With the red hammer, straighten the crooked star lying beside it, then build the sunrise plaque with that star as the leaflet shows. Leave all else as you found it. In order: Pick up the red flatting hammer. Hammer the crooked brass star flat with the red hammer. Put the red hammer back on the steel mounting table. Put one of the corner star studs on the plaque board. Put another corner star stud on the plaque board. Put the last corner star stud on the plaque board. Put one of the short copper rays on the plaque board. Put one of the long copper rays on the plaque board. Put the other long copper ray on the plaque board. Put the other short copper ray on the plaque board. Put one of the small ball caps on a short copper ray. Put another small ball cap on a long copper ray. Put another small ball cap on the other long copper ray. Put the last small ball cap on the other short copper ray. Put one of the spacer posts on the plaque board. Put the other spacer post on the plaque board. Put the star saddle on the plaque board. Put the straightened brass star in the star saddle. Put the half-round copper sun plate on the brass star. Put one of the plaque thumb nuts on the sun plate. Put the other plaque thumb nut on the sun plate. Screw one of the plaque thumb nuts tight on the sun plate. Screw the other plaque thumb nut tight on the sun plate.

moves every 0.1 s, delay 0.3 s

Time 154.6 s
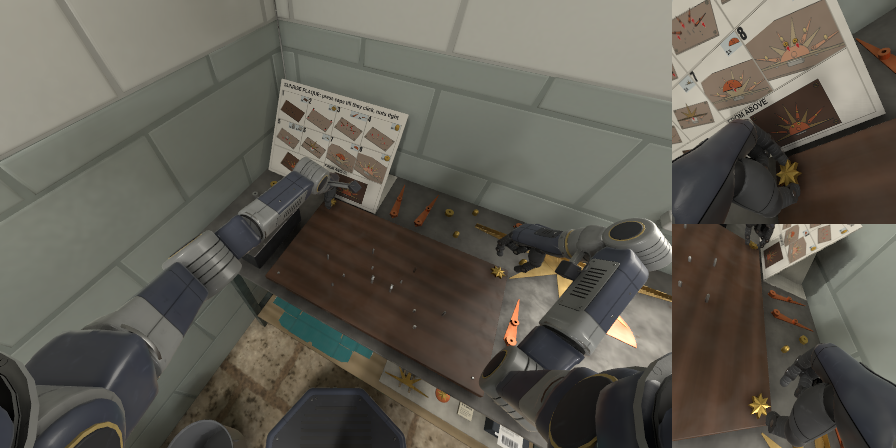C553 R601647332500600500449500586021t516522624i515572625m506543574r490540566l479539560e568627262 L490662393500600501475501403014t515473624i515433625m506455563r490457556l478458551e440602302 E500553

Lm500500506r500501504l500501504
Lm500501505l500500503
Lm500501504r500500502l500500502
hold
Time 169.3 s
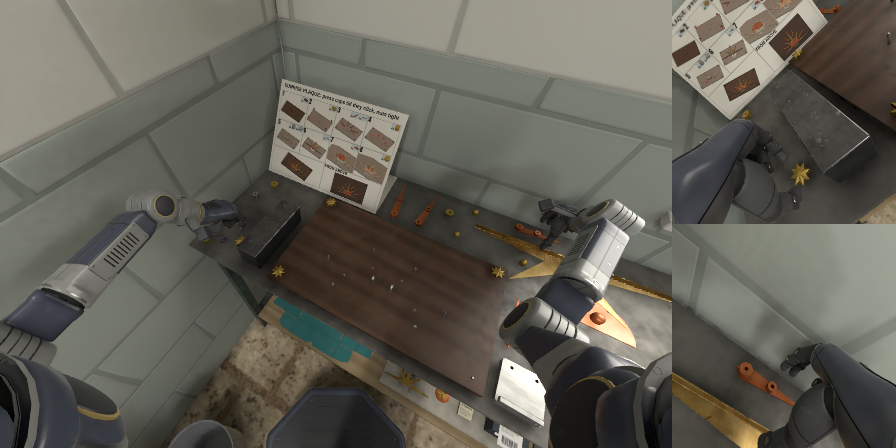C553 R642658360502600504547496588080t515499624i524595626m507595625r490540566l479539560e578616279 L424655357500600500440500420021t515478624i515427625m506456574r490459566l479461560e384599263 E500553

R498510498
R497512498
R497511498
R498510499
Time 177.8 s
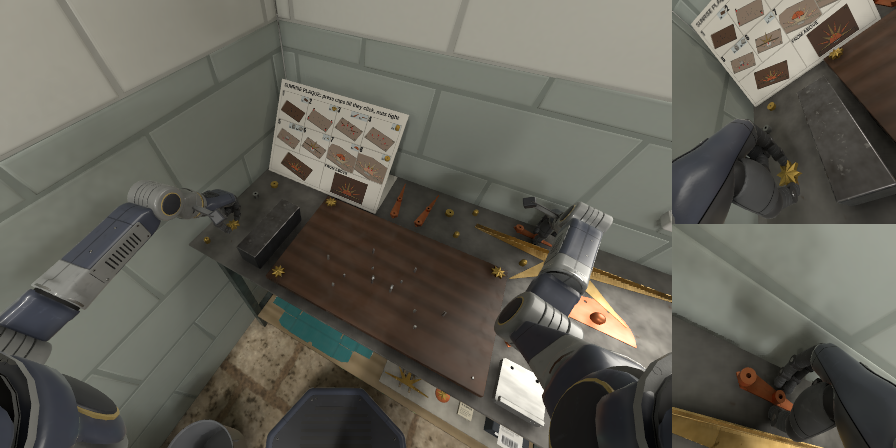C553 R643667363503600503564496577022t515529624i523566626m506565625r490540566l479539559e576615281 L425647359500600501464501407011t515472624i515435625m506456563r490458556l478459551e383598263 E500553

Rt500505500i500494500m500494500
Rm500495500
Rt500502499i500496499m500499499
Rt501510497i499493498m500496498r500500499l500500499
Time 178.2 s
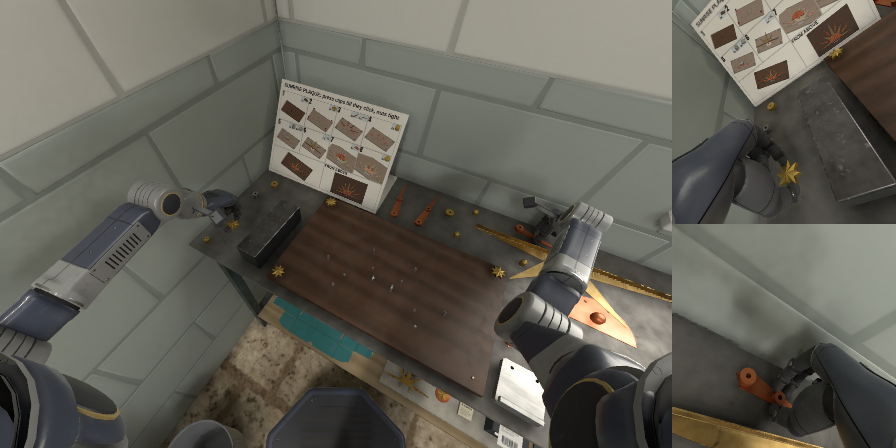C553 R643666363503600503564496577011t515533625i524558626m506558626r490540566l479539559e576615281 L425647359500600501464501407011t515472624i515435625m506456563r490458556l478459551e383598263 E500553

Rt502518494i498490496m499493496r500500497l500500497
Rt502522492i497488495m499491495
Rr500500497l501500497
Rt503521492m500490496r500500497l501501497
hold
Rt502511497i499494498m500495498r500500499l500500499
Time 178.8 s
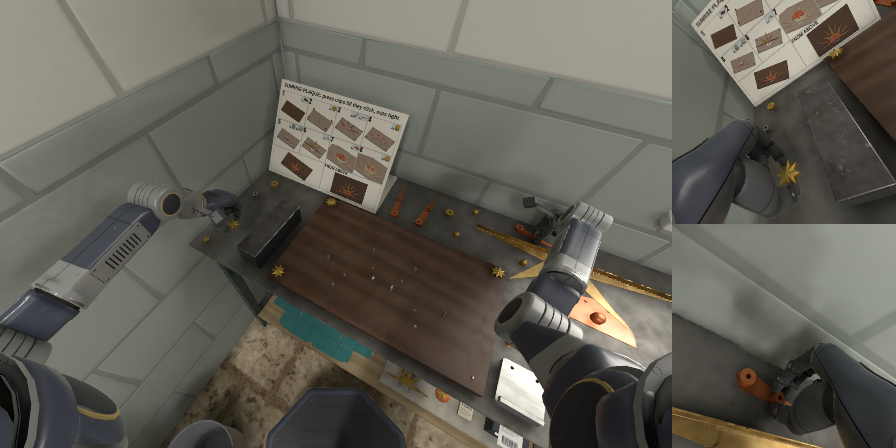C553 R643666363502600503564496577007t515534624i524556626m506557625r490540563l479539557e576615281 L425647359500600501464501407011t515472624i515435625m506456563r490458556l478459551e383598263 E500553

Rt500499500i500499500m499500499r500500502l500499502
Rt500499500i500502500m499502500r500500502
Rt500498500i500503500m499503500
Rt500497500i500504500m500504500
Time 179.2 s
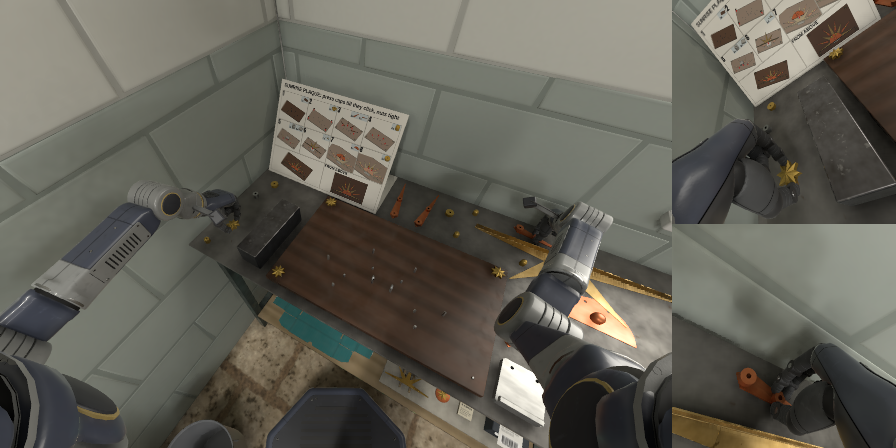C553 R643666363503600503564496577008t515534625i524557626m507557626r491540561l479539554e576615281 L425647359500600501464501407011t515472624i515435625m506456563r490458556l478459551e383598263 E500553

Rt500492500i500510500m500508500r500500501l500500501
Rt500489500i499511500m500509500r500500502l500500502
Rt501489499i500507499m500506500
Rr499500502
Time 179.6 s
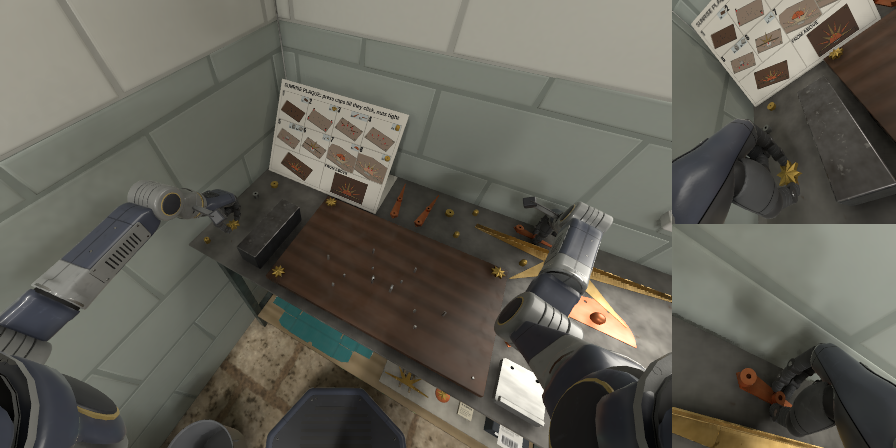C553 R643666363502600503564496577014t514531624i524561626m506561625r491540562l479539556e576615281 L425647359500600501464501407011t515472624i515435625m506456563r490458556l478459551e383598263 E500553

Rt501495500l500500501
Rt500501500l500500501
Rt500503501r500500501
R500496499t500504500
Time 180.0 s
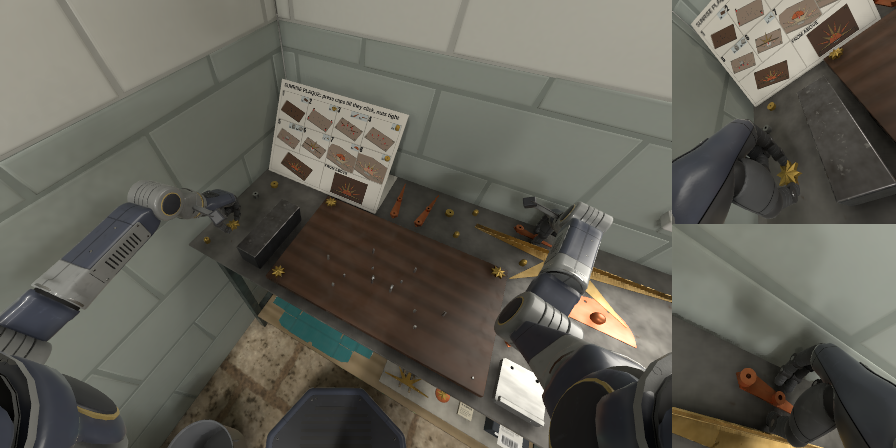C553 R643667363502600503564496577033t515520624i524569625m506568625r490540565l479539558e576615281 L425647359500600501464501407011t515472624i515435625m506456563r490458556l478459551e383598263 E500553

R500490499t500504500
R500483500
R500477499
R500477499
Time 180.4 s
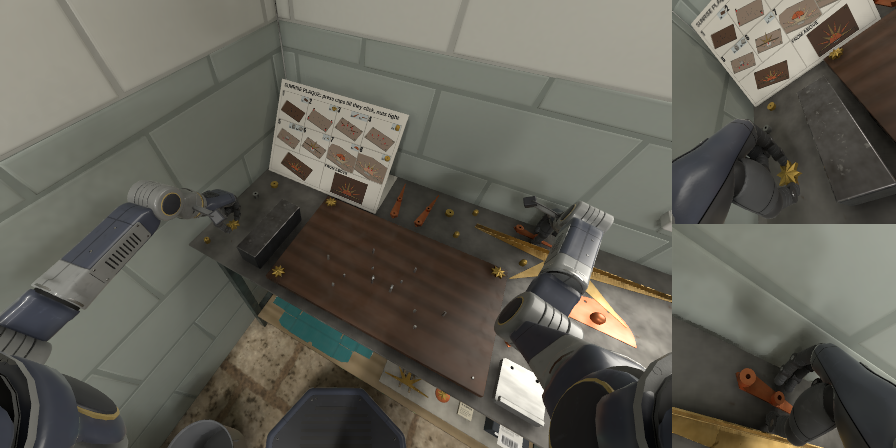C553 R643665363503600503564496577031t515523624i524569625m506568625r490540566l479539559e576615281 L425647359500600501464501407011t515472624i515435625m506456563r490458556l478459551e383598263 E500553

R500483499
R500489500499500500500
hold
hold
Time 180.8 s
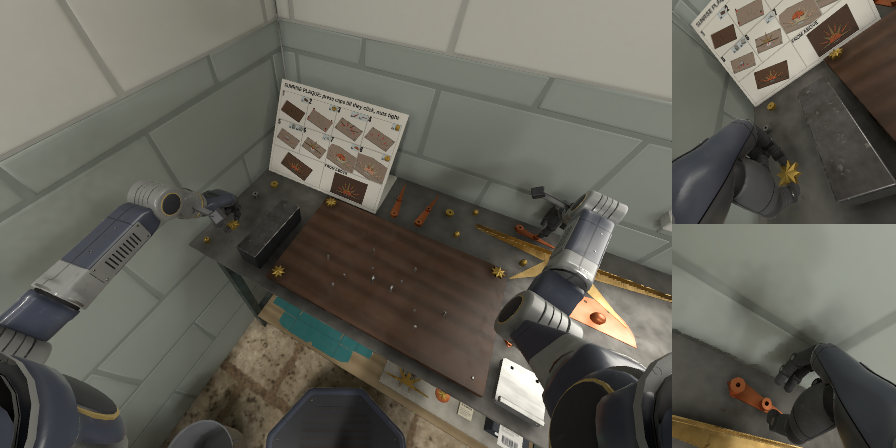C553 R643656363503600503564496577029t515524624i524569625m506568625r490540566l479539559e576615282 L425647359500600501464501407011t515472624i515435625m506456563r490458556l478459551e383598263 E500553

hold
hold
R499506498 Lt500492499m500499500r500499499l500499500
R499514498501501500500
R499519498
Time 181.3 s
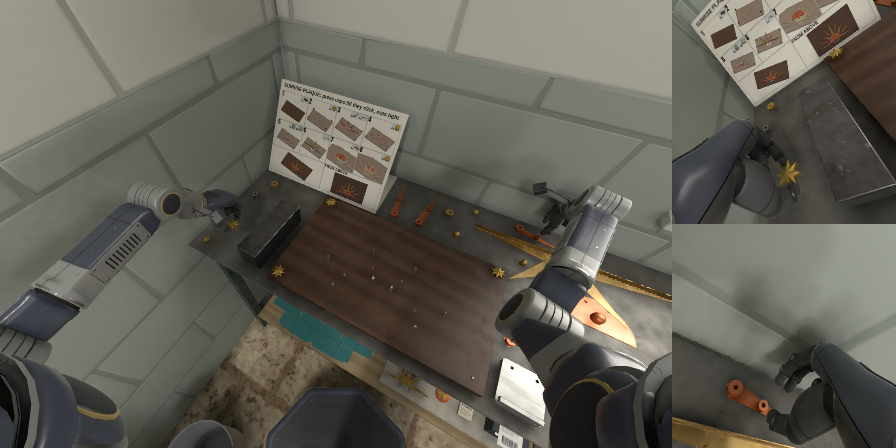C553 R643655363503600502564497577029t515524624i524569625m506568625r490540566l479539559e576614282 L425647359500600501464501407011t515472624i515435625m506456563r490458556l478459551e383598263 E500553

R499520498501501500500t500503500i500497500m501498500
R500517498i499499500
R500513498t500502500i500498500
R500506499t500504499i500498500m500497499
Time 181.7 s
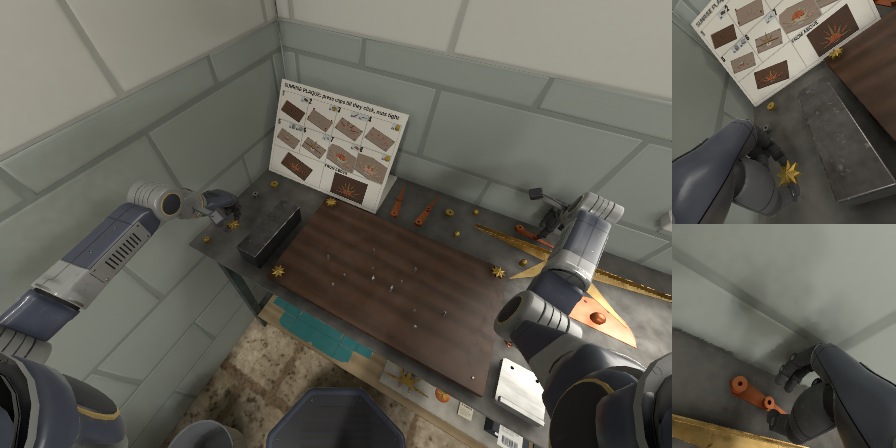C553 R643662363502600503565496576029t515525624i524569625m506568625r490540566l479539559e576615281 L425647359500600501464501407011t515472624i515435625m506455563r490457556l478458551e383598263 E500553

Rt500511497i499494499m499494498r500501498l500501498
Rt500502500i500499500m500499500r500501500l500501500
Rt500505499i500498499m500497499r500501498l500500499
Rt501509498i500496499m500495499r500500497l501500498
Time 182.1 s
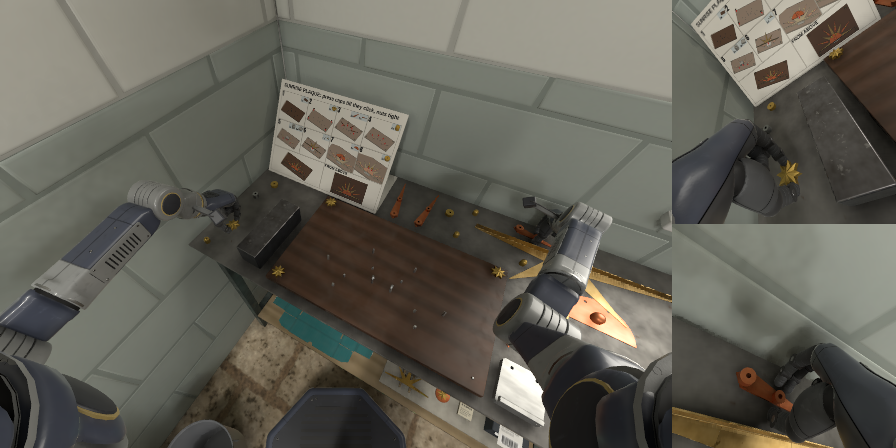C553 R643667363502600504565496576022t516529624i524566625m507565625r490540566l479539559e576616281 L425647359500600501464501407011t515472624i515435625m506455563r490457556l478458551e383598263 E500553

Rt501515495i499492498m499492497r500500497
Rt501512496r500500497l501501497
Rt501511496i499493498m500493497r500500497
Rm500494498l500500498
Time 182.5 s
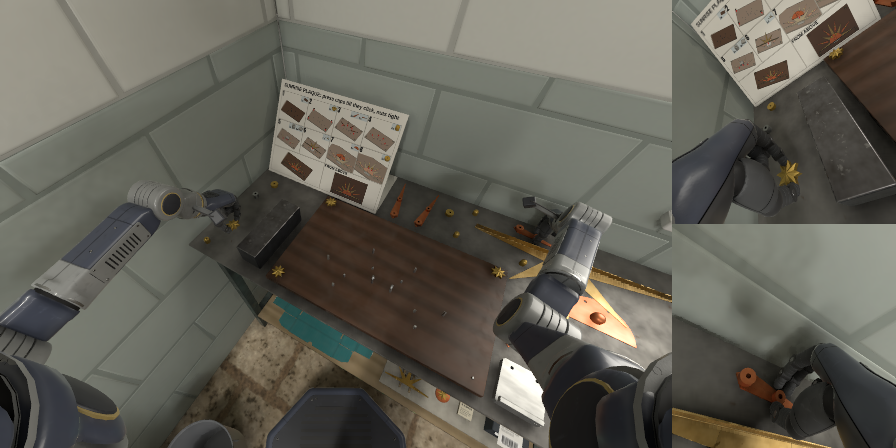C553 R643666363503600504565496576010t516537622i523562624m506561624r490541563l479539557e576616281 L425647359500600501464501407011t515472624i515435625m506455563r490457556l478458551e383598263 E500553

Rt500505499i499495499m500497500r500501497l500500498
Rm500498500l500500498
Rt500507498i499494499m500497499r500501497l500501498
Rt500508498l500501498
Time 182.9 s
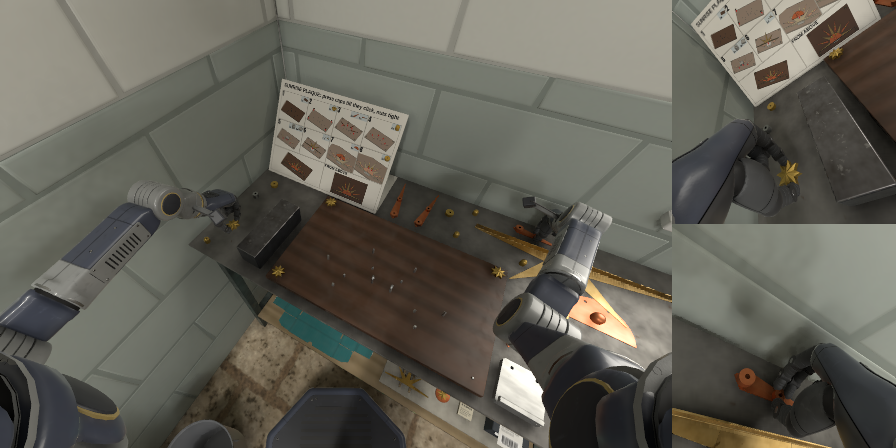C553 R643666363503600504565496576007t516538622i523561624m506558623r490541560l479540554e576616281 L425647359500600501464501407011t515472624i515435625m506455563r490457556l478458551e383598263 E500553

Rm500496499r500501498
R500498498l500501499 L502499498
R500489498t500509497i499494498r499501499 L510495493500502500500
R502477497i499493498m500496499 L521492486500504500500
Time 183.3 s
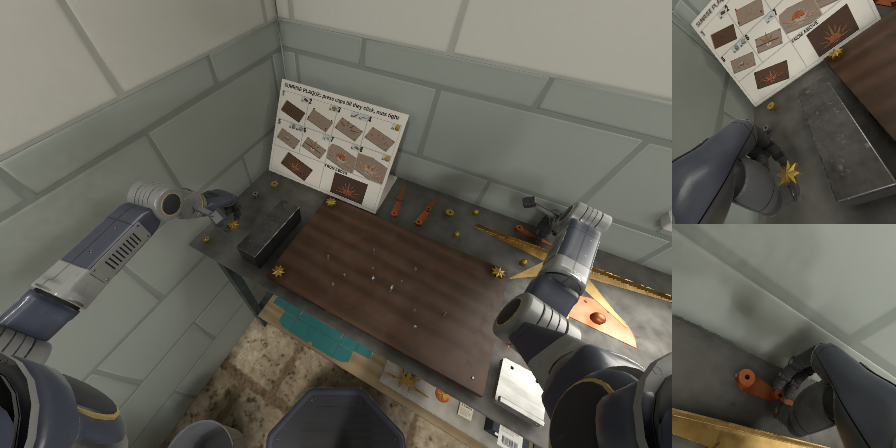C553 R643666363503600504565496576008t516537623i523561625m506558624r490542557l478541552e576616281 L425647359500600501464501407011t515472624i515435625m506455563r490457556l478458551e383598263 E500553

R509463491 L533487478500507500500
R517454482t501511497m500495498 L543484472500510500500e500498503
R522451476t502513496i499493498m500494498 L549483469500511500500t500491497i501509497e501497507
R525451474t502515495i499492498m500493497 L551483469500511500500t501489497i502511497e504499511
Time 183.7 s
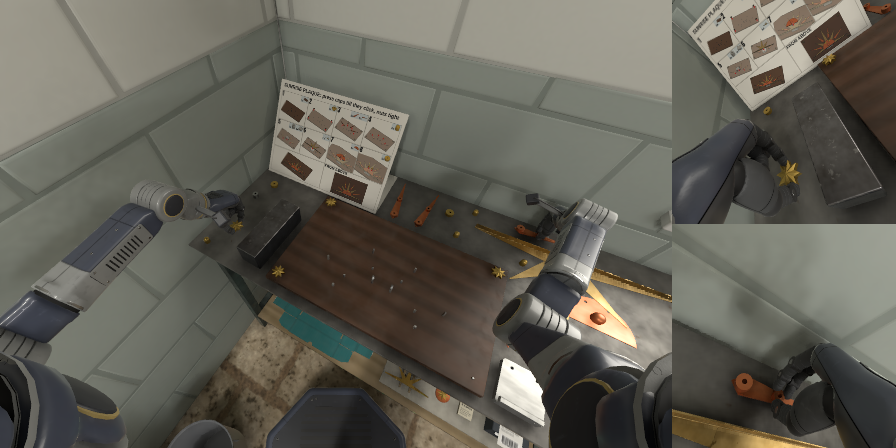C553 R643660362503600503565496576007t515537623i524560625m506558625r490543556l478542551e576615280 L432645355500600501460501408011t515472624i515435625m506455563r490457556l478458551e383599262 E500553

R526451474t502515494i498491497m500492496 L551486468499511500500t501487496i502513496e506501514
R526451474t502516494i498490497m500490496 L552489467499511500500t501485496i502515496e509501518
R523455475 L552492468500511500500t502483495i503516495e512503520
R520460478 L552494468500511499500t501485496i502514496e516504523
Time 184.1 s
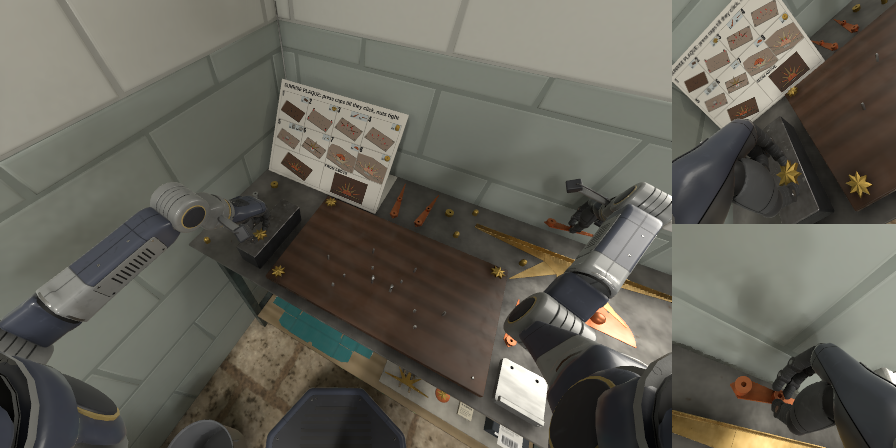C553 R653639352503600504565495576006t515538623i524560625m506558625r490543556l478542551e582612281 L453638343500600501446501416011t515471624i515436625m506455563r490457556l478458551e384598266 E500553

R515470484 L552496467499511499500t501488496i502513496
R510480489 L551498466499512500500t501493498i501508498
R504491494i499495498m500495498 L552499467500512500500
L552500467500511499500
